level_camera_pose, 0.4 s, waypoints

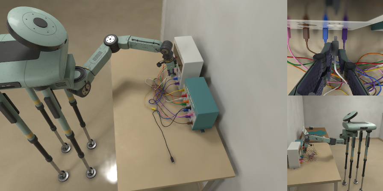R 202 1054 1074, 24 97 3, 16 0 -99, 12. Base. Camera 1175, 0 77 64, 100 0 0
R551763518524597503516500401012 B500500500

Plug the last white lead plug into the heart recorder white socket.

R552764519524597503515500401000
